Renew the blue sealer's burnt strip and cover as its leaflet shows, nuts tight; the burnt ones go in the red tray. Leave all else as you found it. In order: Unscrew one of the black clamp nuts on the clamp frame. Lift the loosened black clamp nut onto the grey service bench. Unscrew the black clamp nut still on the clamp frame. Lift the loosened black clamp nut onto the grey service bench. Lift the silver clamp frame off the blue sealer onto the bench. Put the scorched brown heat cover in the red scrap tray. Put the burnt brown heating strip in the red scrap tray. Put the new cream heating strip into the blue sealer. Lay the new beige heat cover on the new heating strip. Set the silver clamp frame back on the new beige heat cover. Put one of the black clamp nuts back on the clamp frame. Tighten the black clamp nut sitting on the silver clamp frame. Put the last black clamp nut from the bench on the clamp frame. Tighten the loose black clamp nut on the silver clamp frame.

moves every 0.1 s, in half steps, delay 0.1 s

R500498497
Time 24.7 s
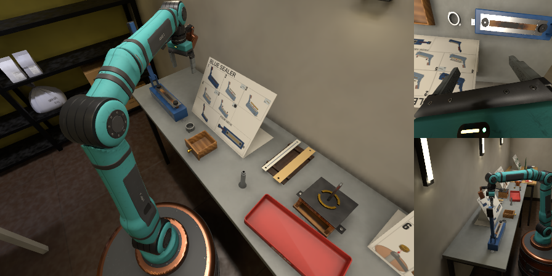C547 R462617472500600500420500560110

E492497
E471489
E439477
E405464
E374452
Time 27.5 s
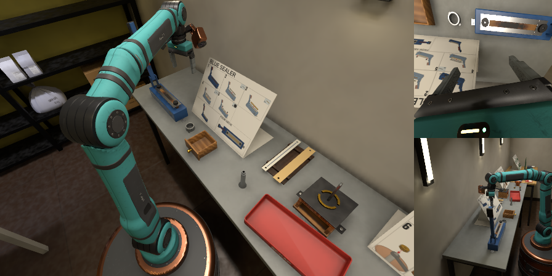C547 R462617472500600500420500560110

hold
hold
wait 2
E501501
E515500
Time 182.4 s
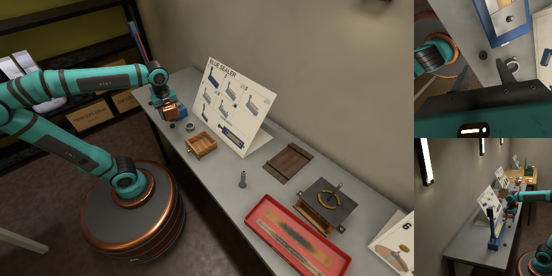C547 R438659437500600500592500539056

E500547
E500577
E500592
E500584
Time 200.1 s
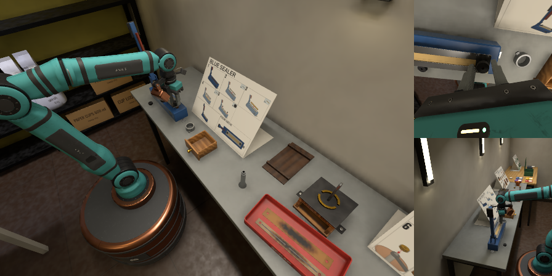C547 R444656459500600500585500448036

R498498501500354500500
R498498500500350500500
R500498500500350500500
R498498498500350500500
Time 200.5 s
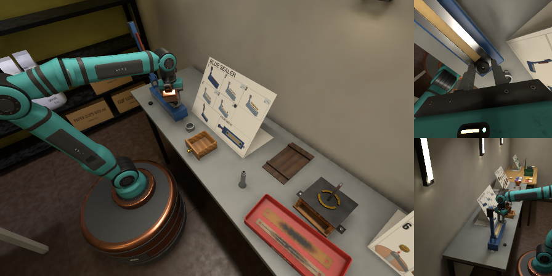C547 R444656460500600500598500518036

R499498497500348500500
R498498499500348500500
R499498499501348499500
R499498498502348499500
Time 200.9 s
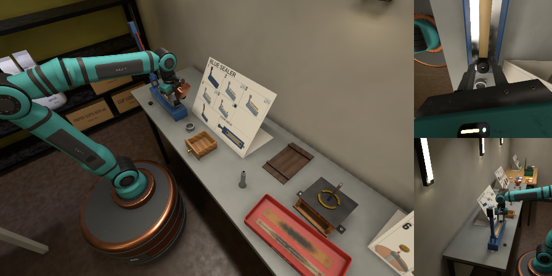C547 R444656460500600500555500583036

R499498498502348499500
R498498498500348500500
R498498498500350500500
R498498500500350500500
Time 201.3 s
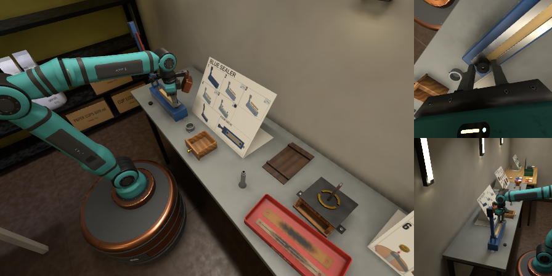C547 R444656460500600500478500598036

R499498497500348500500
R498498499500348500500
R499498499500348500500
R499498498500348500500
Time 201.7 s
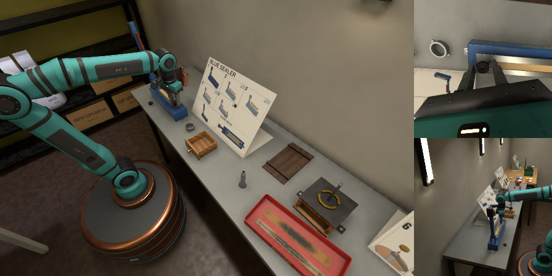C547 R444656460500600500420500560036

R499498498500348500500
R500498498500348500500
R500498498500350500500
R498498499500350500500
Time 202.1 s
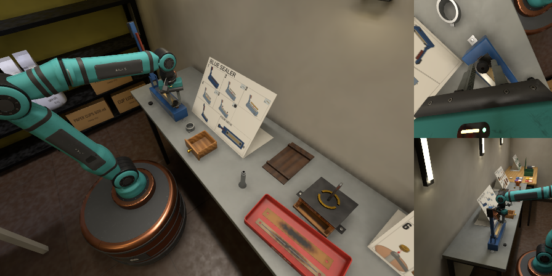C547 R444656459500600500401500484036

R498498499500350500500
R498498499500356500500
R499498498498368501500
R499498498498404501500
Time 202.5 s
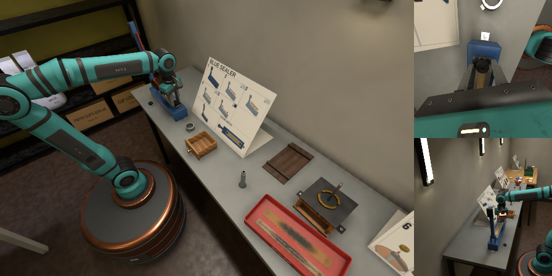C547 R444656459501600500451501413036

R500498500500442500500
hold
R498498498500492500500
R498498498
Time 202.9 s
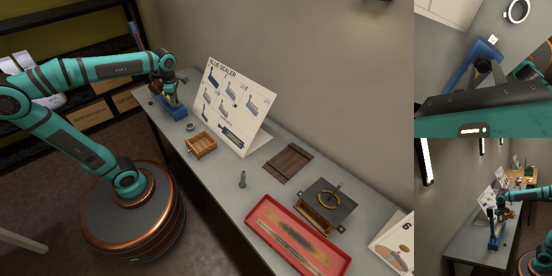C547 R444656460500600500491500400036

hold
R500498500500502500464
R500498498500512500500
R500498498500526500500
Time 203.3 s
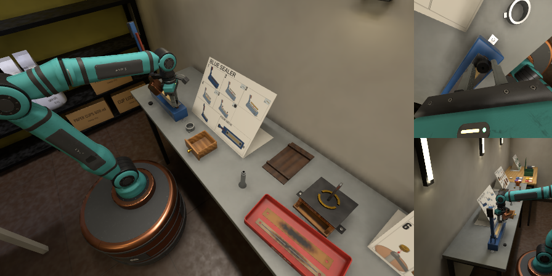C547 R444656460500600500491500400036

R498498498500562500500
R498498498500600500500
R498498498500630500500
R497498499500646500500
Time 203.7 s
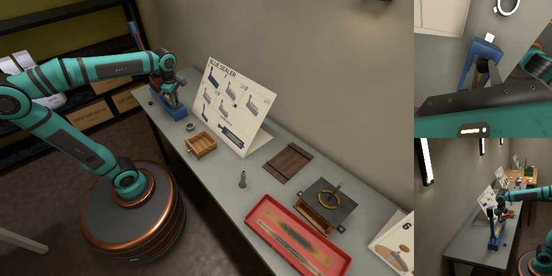C547 R444656459500600500459500409024

R497498499500652500500
R499498498500654500500
R498498499500654500500
R498498499500654500500
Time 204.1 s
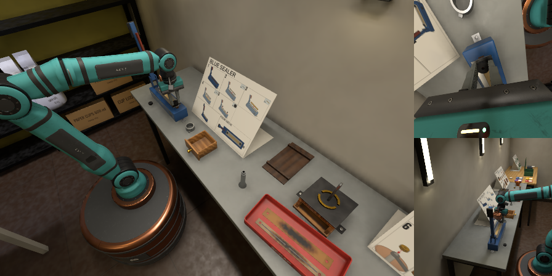C547 R444656459500600500406500466024

R498498500500654500500
R498498500500654500500
R498498498500654500500
R499498498500654500500
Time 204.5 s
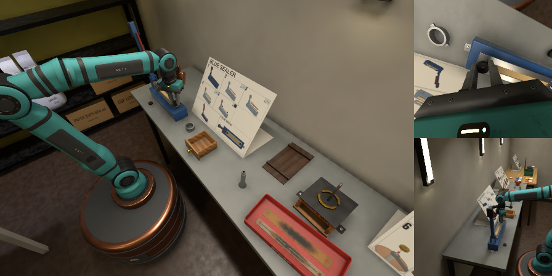C547 R444656459500600500411500545024

R499498498500654500500
R499498499500654500500
R498498499500654500500
R498498499500654500500
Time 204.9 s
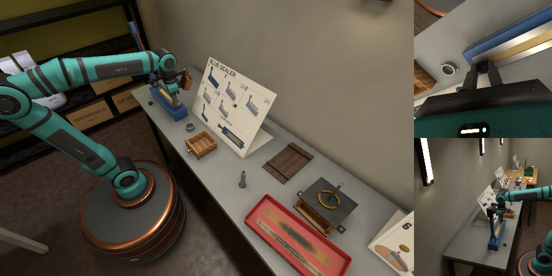C547 R444656460500600500472500596024

R498498500500654500500
R498498498500654500500
R500498498500654500500
R499498498500654500500
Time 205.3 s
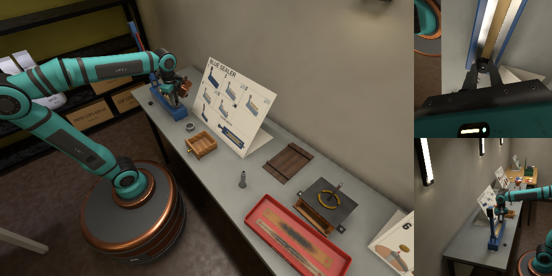C547 R444656460500600500551500586024

R499498498500654500500
R499498499500654500500
R498498499500654500500
R499498497500652500500
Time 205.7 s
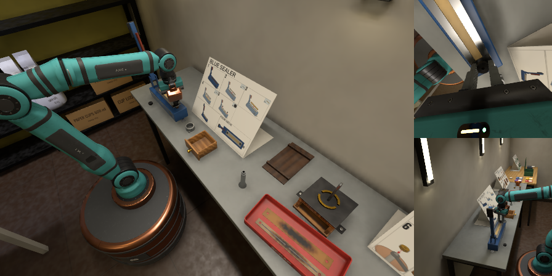C547 R444656460500600500598500521024

R498498498500642500500
R498498498500628500500
R498498499500592500500
R499498498500554500500
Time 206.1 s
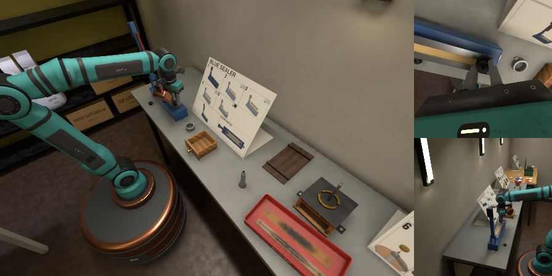C547 R444656460500600500586500450024

R499498498500524500500
hold
hold
hold
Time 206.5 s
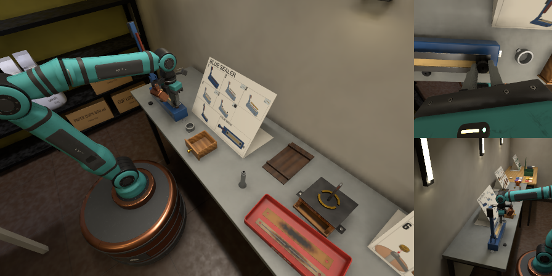C547 R444656460500600500577500436024

R499498498500486500512
R499498498500466500500
R499498498500428500500
R499498498500392500500
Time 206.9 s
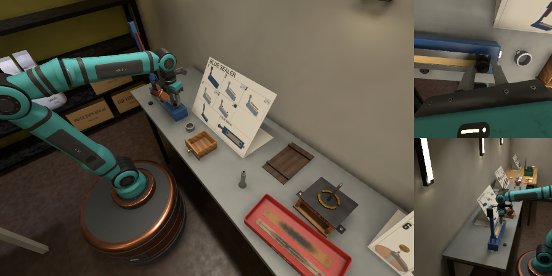C547 R444656460500600500582500443036

R499498498500366500500
R497498499500354500500
R498498498500350500500
R498498498500350500500
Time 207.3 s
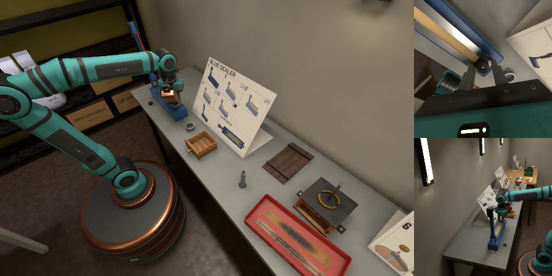C547 R444656459500600500600500508036

R498498500500348500500
R498498499501348498500
R498498499501348498500
R499498499501348499500
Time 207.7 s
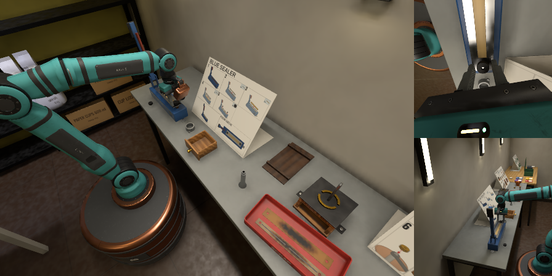C547 R444656460500600500571500570036

R499498498500348500500
R499498498500348500500
R500498498500350500500
R498498498500350500500
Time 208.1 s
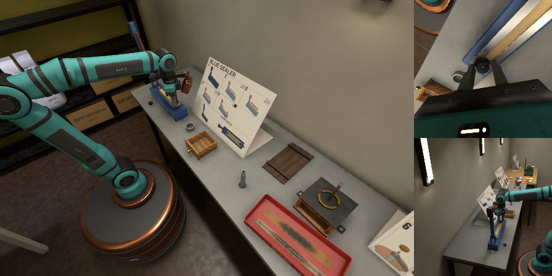C547 R444656460500600500498500600036

R498498498500350500500
R498498499500348500500
R498498499500348500500
R499498499500348500500
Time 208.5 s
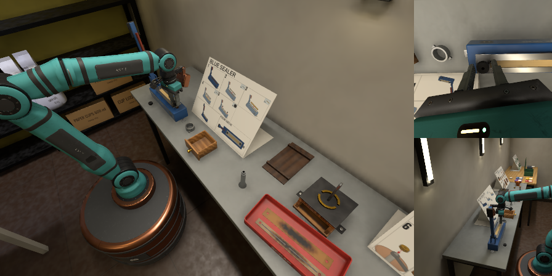C547 R444656459500600500420500561036

R499498498500348500500
R499498498500348500500
R500498498500348502500
R500498500500348502500
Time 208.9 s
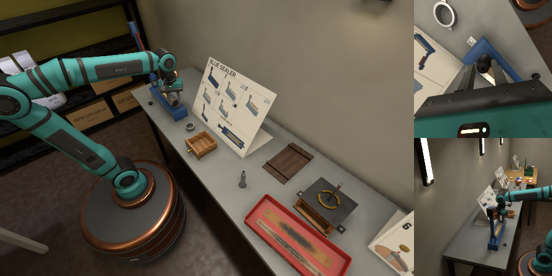C547 R444656459501600500401500484036

R500498500500348500500
R498498499500350500500
R498498499500358500500
R499498498500370500500
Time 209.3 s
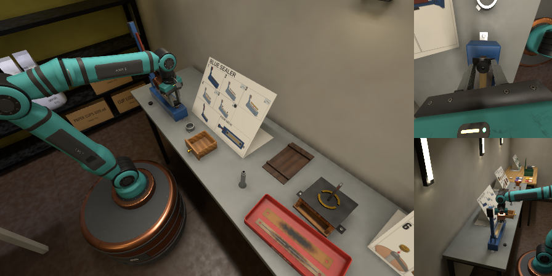C547 R444656460500600500443500418036

R499498498500404500500
R499498498500442500500
hold
hold
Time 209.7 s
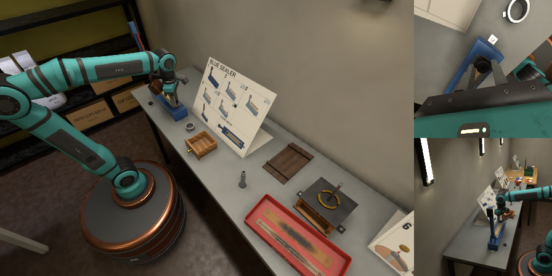C547 R444656459500600500490500401036

hold
hold
R498498500500514500464
R498498500500532500500
R498498500500572500500
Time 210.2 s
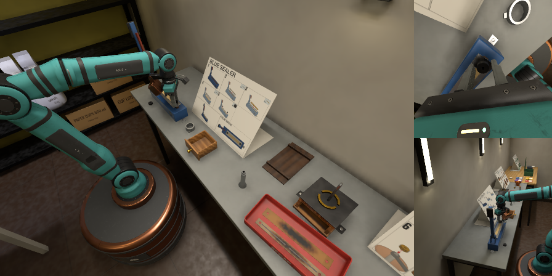C547 R444656459500600500491500400028

R498498498500608500500
R498498498500634500500
R497498499500648500500
R499498498500652500500
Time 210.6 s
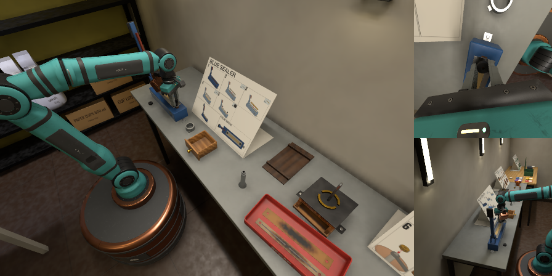C547 R444656460500600500455500410025

R499498499500654500500
R498498499500654500500
R498498499500654500500
R498498500500654500500
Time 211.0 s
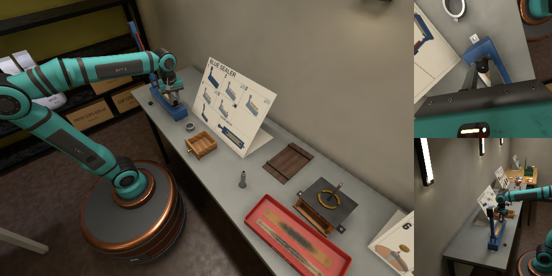C547 R444656459500600500402500480025

R498498500502654500500
R498498498502654500500
R499498498502654499500
R499498498500654500500
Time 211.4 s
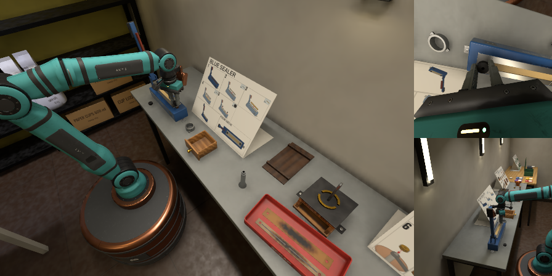C547 R444656459500600500418500558025

R499498499500654500500
R498498499500654500500
R498498499500654500500
R498498500500654500500
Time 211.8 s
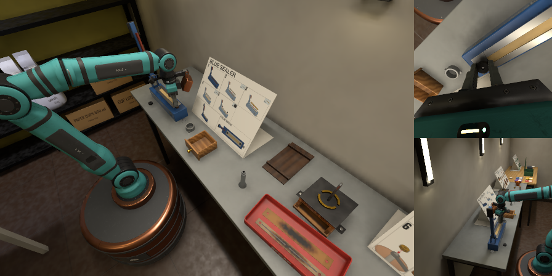C547 R444656460500600500476500597025

R498498498500654500500
R499498498500654500500
R499498498500654500500
R499498498500654500500
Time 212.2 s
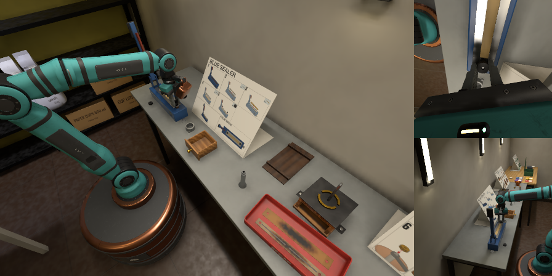C547 R444656460500600500563500578025

R498500499500654500500
R498498499500654500500
R498498499500652500500
R498498498500640500500
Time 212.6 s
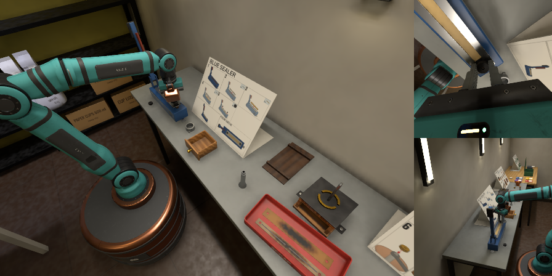C547 R444656460500600500600500507025

R498498498500622500500
R499498498500584500500
R499498498500548500500
hold
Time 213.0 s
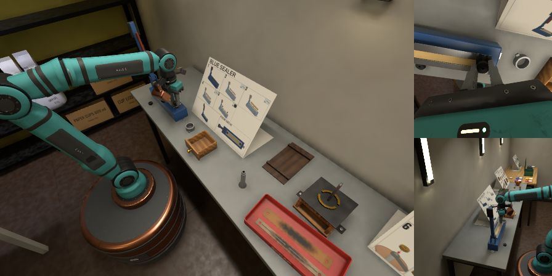C547 R444656460500600500582500443024

hold
hold
hold
R499498498500486500512
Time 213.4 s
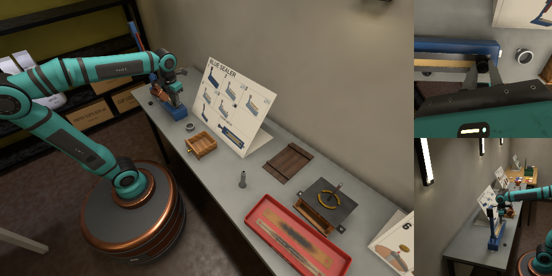C547 R444656460500600500577500436024

R499498498500466500500
R499498498500426500500
R499498498500390500500
R497498499500362500500
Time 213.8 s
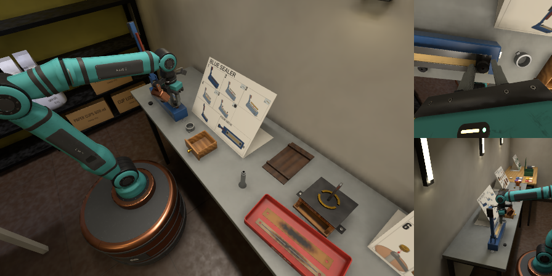C547 R444656459500600500582500443036

R497498499502350499500
R498498498502346500500
R498498498500344500500
R498498500500344498500
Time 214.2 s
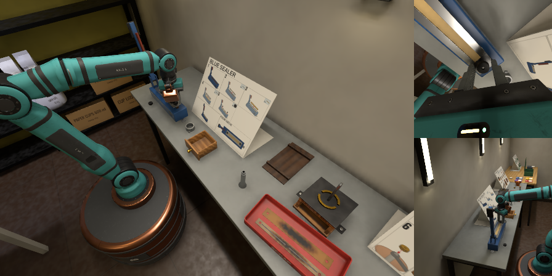C547 R444656460500600500598500520036

R500498500501344498500
R498498499501344498500
R499498499500344500500
R499498498500342500500
